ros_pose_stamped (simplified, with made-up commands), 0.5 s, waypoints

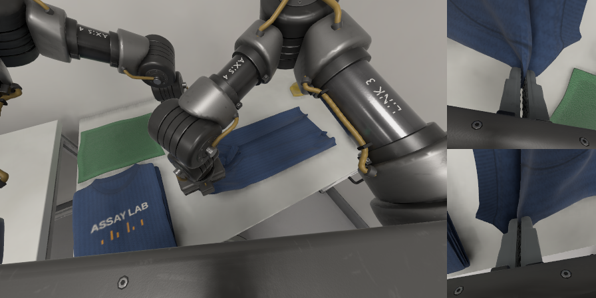R 315 30 882, 10 -3 -99, 34 -94 6, 2. L 539 101 882, 10 -2 -99, -34 94 -6, 5. Base. Head -5 55. Camera 122 -6 1351, 57 -5 -82, -9 -100 0
right_pose: {position: {x: 0.3147, y: 0.0299, z: 0.8821}, orientation: {x: 0.983, y: 0.173, z: 0.047, w: 0.022}}
right_gripper: {position: 0.0023}
left_pose: {position: {x: 0.5395, y: 0.1014, z: 0.8820}, orientation: {x: -0.175, y: 0.983, z: -0.021, w: 0.046}}
left_gripper: {position: 0.0049}
base: {forward: 0.0000, left: 0.0000, turn_left: 0.000}
head: {pan: -0.086, tilt: 0.961}

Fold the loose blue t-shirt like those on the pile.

right_pose: {position: {x: 0.3104, y: 0.0316, z: 0.9299}, orientation: {x: 0.983, y: 0.173, z: 0.055, w: 0.028}}
right_gripper: {position: 0.0000}
left_pose: {position: {x: 0.5410, y: 0.1089, z: 0.9275}, orientation: {x: -0.175, y: 0.982, z: -0.031, w: 0.065}}
left_gripper: {position: 0.0068}
head: {pan: -0.084, tilt: 0.960}
